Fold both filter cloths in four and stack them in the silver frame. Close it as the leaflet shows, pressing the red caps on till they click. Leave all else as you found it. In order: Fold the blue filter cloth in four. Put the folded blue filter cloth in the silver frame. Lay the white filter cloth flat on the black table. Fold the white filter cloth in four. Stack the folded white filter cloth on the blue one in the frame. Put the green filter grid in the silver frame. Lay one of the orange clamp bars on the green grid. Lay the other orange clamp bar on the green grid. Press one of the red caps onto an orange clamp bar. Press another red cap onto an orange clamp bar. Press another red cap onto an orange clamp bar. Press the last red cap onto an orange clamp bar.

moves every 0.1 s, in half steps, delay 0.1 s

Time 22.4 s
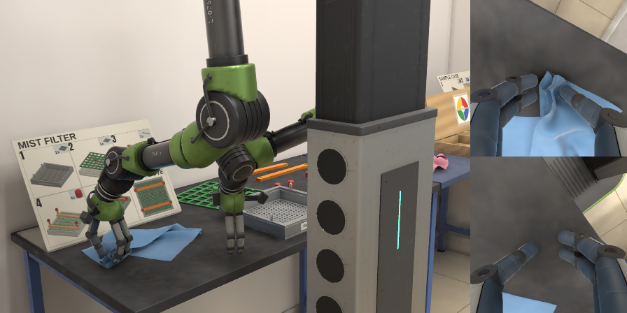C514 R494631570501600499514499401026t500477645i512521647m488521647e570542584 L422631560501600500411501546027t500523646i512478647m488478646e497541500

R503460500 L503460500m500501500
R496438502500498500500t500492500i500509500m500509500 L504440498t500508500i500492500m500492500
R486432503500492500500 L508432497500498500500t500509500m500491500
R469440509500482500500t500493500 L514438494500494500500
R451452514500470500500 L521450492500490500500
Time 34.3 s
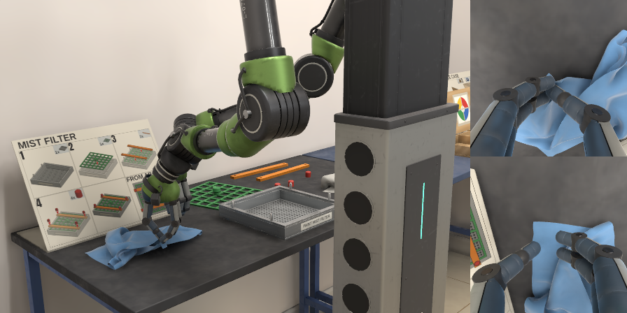C514 R454625620500600500571500429021t500480645i512519647m488518647e544534599 L453624570500600500401500513000t500505645i512499646m488496647e515539500

hold
Rt500501500i500499500
hold
hold
R503508500
R503524500
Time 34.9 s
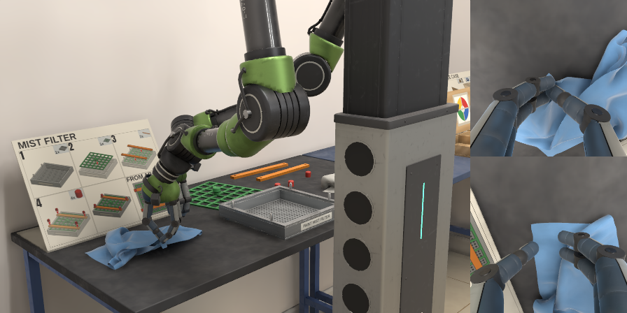C514 R454626620500600500564500423024t500479645i512520647m488520647e543533599 L453624570500600500401500513000t500505645i512499646m488496647e515539500

R503538500
R501546501
R500540500
R501528499
R504516498
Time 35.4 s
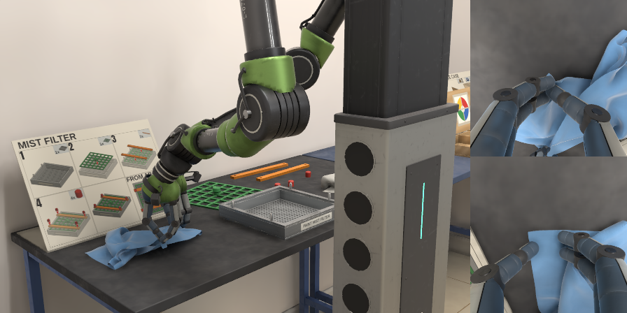C514 R454634620500600500564500423023t500479645i512520647m488520647e536530599 L453624570500600500401500513000t500505645i512499646m488496647e515539500

R507512498
R507510498i500501500
R506508500t500499500
R506506500t500504500i500496500m500496500
hold
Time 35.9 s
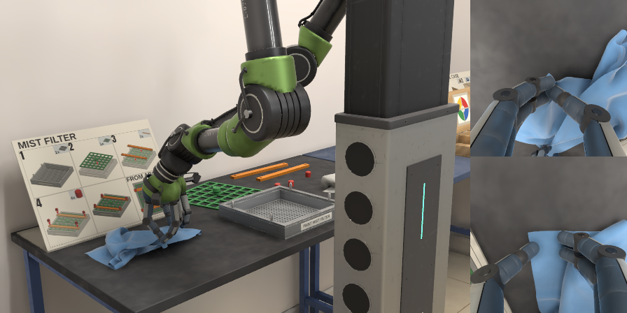C514 R453634620500600500564500423022t500480645i512519646m488520646e534528600 L453624570500600500401500513000t500505645i512499646m488496647e515539500

hold
Rt500503501i500497501m500496501
Rt500503501i500497501m500496501
Rt500503501i500496501m500496501
Rt500504500i500496500m500495500
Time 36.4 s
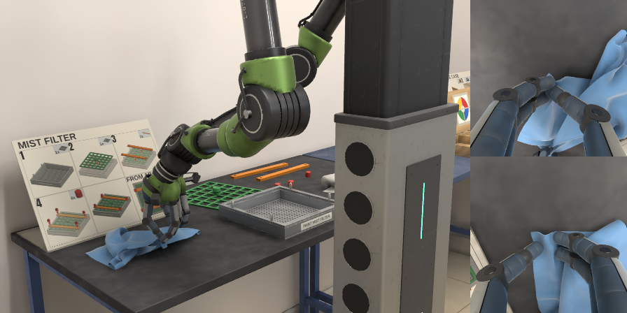C514 R453634620500600500564500423011t500486645i512513646m488514647e535529599 L453624570500600500401500513000t500505645i512499646m488496647e515539500

Rt500505500i500495500m500495500
Ri500495500m500494500
Rt500499500i500495500
Ri500495500m500499500
Rt500499500i500495500
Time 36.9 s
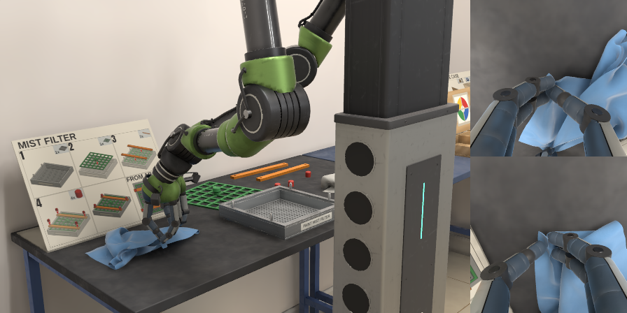C514 R453634620500600500564500423004t500488645i512507647m488510647e535529599 L453624570500600500401500513000t500505645i512499646m488496647e515539500

R508506500i500495500
Ri500495500
Rt500505498i500497498m500495498
Rt500514494i500490495m500488495
Rt500522489i500485491m500481492
Rt500523488i500484491m500481491
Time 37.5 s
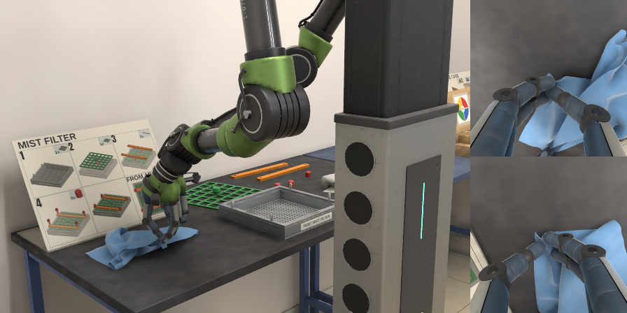C514 R453634620500600500564500423000t500488645i512502646m488509646e535529599 L453624570500600500401500513000t500505645i512499646m488496647e515539500

Rt500520489
R506504500
hold
Rm500486493
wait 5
R507484498500502500500
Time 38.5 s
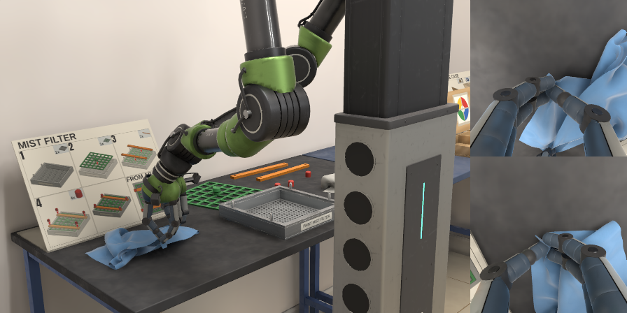C514 R453635620500600500564500423000t500491644i512502645m488504645e535529599 L453624570500600500401500513000t500505645i512499646m488496647e515539500

R506462497
R505442494
R505438494
R505456494
R503478497
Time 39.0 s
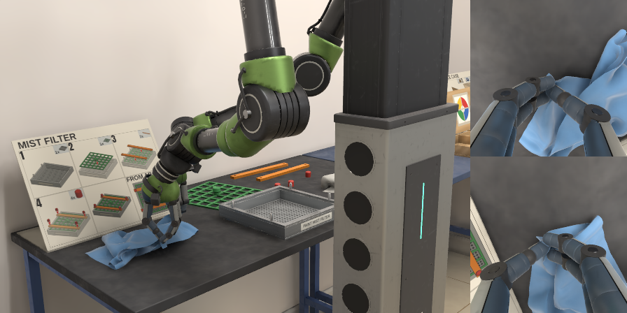C514 R454626619500600500563500422000t500491644i512502645m488504645e543533598 L453624570500600500401500513000t500505645i512499646m488496647e515539500

hold
hold
hold
hold
R503498500
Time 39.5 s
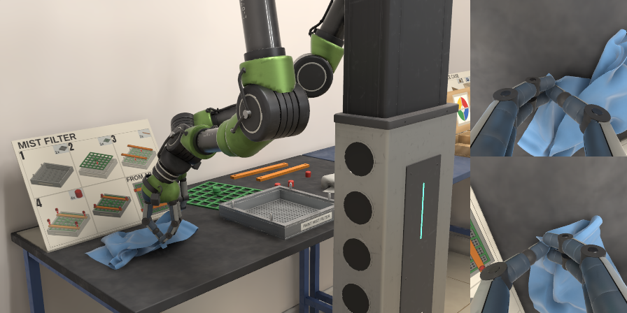C514 R454624619500600500563500422000t500491644i512502645m488504645e544534598 L452624570500600500401500513000t500505645i512499646m488496647e515539500

hold
hold
hold
R506460503500494500500 L497460497500504500500
R510420504500490500500 L493420496500508500500
R516390506500486500500 L490390493500512500500
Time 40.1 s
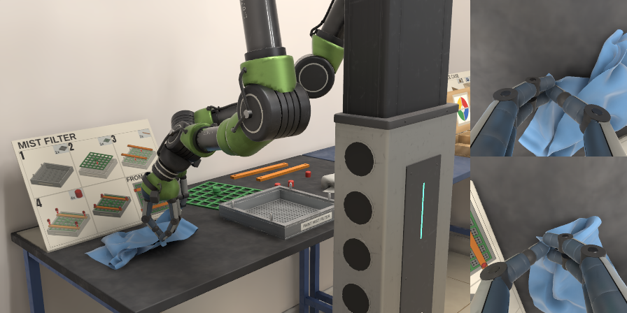C514 R454623619500600500564500423000t500491644i512502645m488504645e545534598 L452623570500600500401500513000t500505645i512499646m488496647e515539500

R519384506500486500500 L491384492500512500500
R519382509500486500500 L487382493500514500500
R520382508500490500500 L483384495500514500500
R524384509499498499500 L476384494500518500500
R530382509499506499500 L470382494500520500500
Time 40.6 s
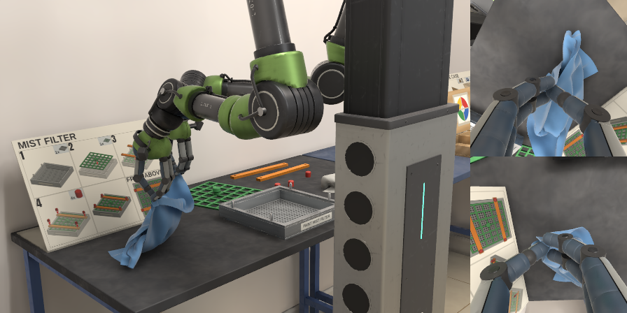C514 R458595621499600500571501430000t500491644i512502645m488504645e556538598 L449595569500600500403500524000t500505645i512499646m488496647e520537497

R534380510499510499500 L466380493500522500500
R537380507500512500500 L466378493500520500500
R540380507500514500500 L463380496499516501500
R544382505501514499500 L457382499499508501500
R548384501500516497500 L451386503500494500500
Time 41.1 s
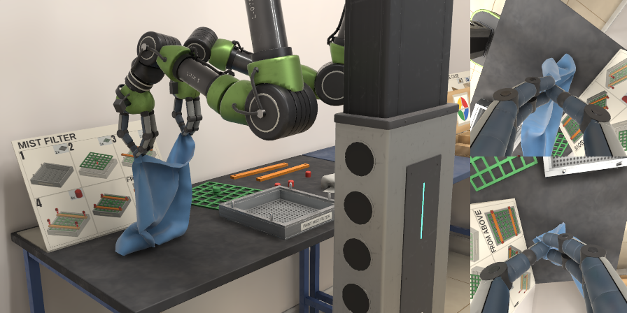C514 R465568623499600500565501424000t500491644i512502645m488504645e559539598 L440568568500600500407500538000t500505645i512499646m488496647e519539504

R552388497500516497500 L448388506499484499500
R552390494500516497500 L449390508499480499500
R549392491499516499500 L452392510500480500500
R545396490499514499500 L458396510500482500500
R538404489 L465404511500486500500
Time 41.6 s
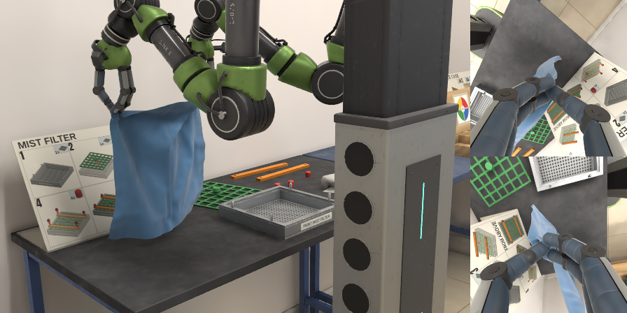C514 R476544622499600500556500417000t500491644i512502645m488504645e557538598 L429544569500600500404500527000t500505645i512499646m488496647e501542521

R527434492501506499500 L479434508
L490466505
hold
L503496500500498500500
hold
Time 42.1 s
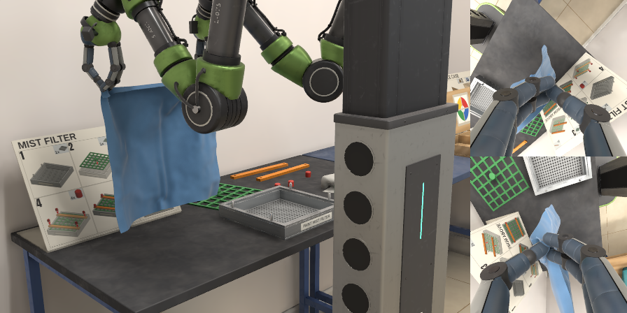C514 R480533621500600500553500415000t500491644i512502645m488504644e552537598 L425533571500600500403500522000t500505645i512499646m488495647e488541531

hold
hold
hold
hold
hold
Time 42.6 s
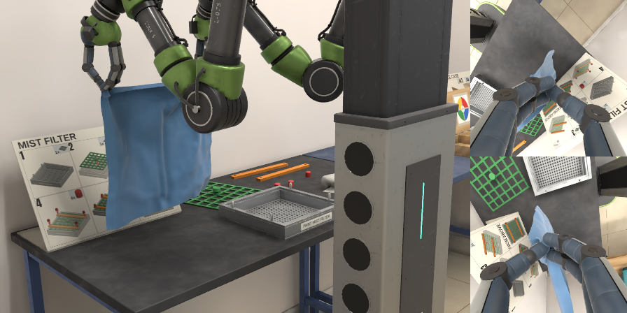C514 R480533621500600500553500415000t500491644i512502645m488504644e552537598 L425533571500600500402500522000t500505645i512499646m488495647e488541531

hold
hold
hold
hold
hold
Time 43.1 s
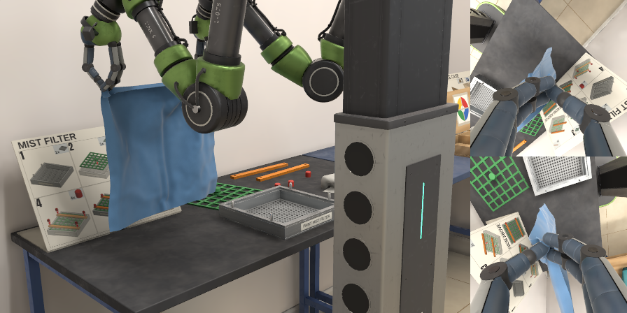C514 R480533621500600500553500415000t500491644i512502645m488504644e552537598 L425533571500600500402500522000t500505645i512499646m488495647e488541531

hold
hold
hold
hold
hold
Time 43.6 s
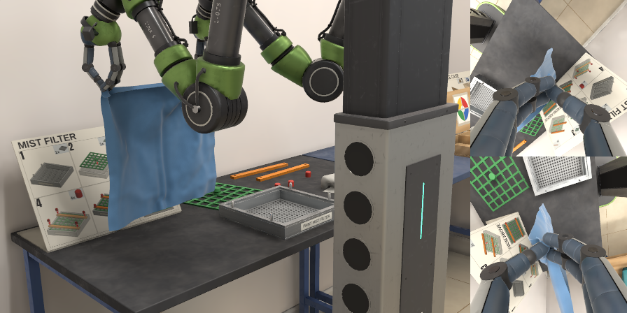C514 R480533621500600500553500415000t500491644i512502645m488504644e552537598 L425533571500600500402500522000t500505645i512499646m488495647e488541531

hold
hold
B500503500
B501514501
B502528501
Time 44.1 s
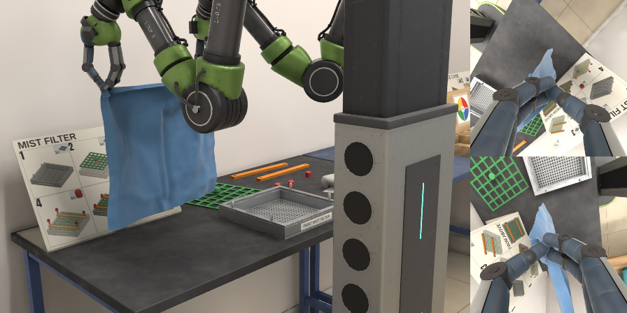C514 R480533621500600500553500415000t500491644i512502645m488504644e551537598 L424533571500600500402500522000t500505645i512499646m488495647e488541531

L494502492500500500500 B503538501
B503538502
B502529502
B501515501
hold
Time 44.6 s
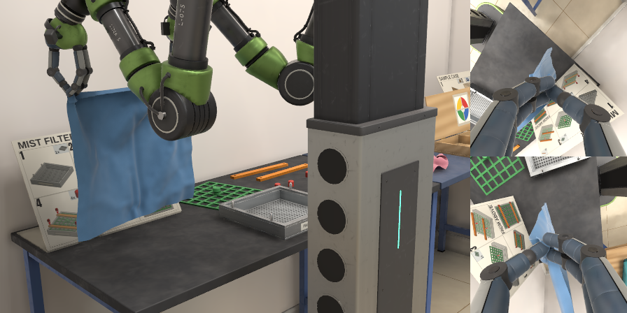C514 R463533607501600501554500416000t500491644i512502645m488504644e538537588 L408534557501600501402501521000t500505645i512499646m488495647e475541520

hold
hold
hold
hold
hold
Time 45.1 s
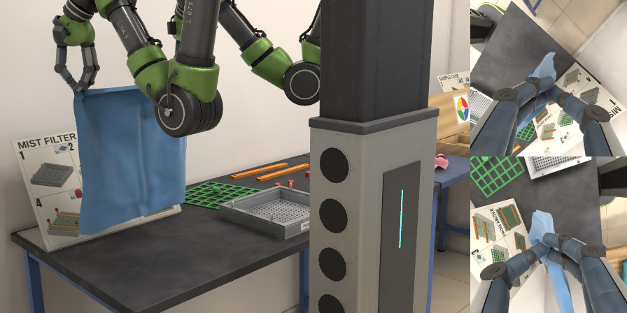C514 R467533610499600500554500416000t500491644i512502645m488504644e538537587 L412533560500600500402500521000t500505645i512499646m488495647e474541519

hold
hold
hold
hold
hold
